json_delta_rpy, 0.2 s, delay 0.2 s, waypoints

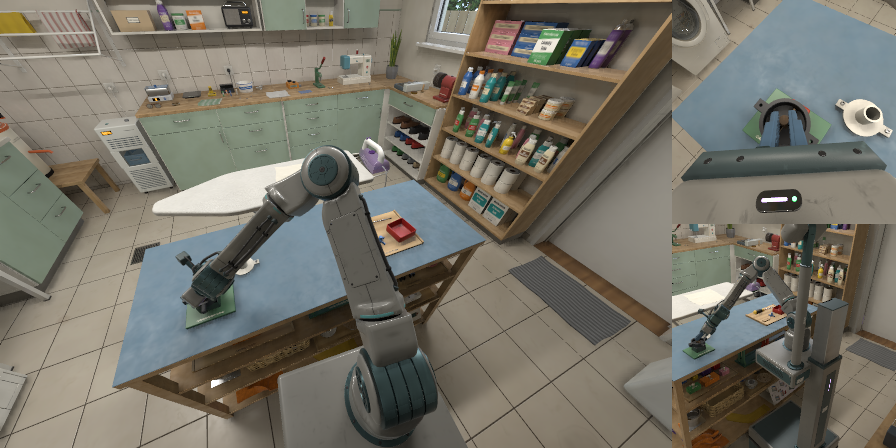R 456 410 94, 46 47 -76, 72 -70 0, 13. Base. Head -18 44. Camera 2 125 707, 68 -22 -70, -30 -95 0

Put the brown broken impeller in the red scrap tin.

{"arm": {"position": {"x": 8.8, "y": -11.2, "z": 27.1}, "rotation": {"roll": -0.5, "pitch": 0.1, "yaw": -0.8}, "grip": 0.00}, "base": {"forward": 0.1, "left": 0.1, "turn_left": 0.0}}
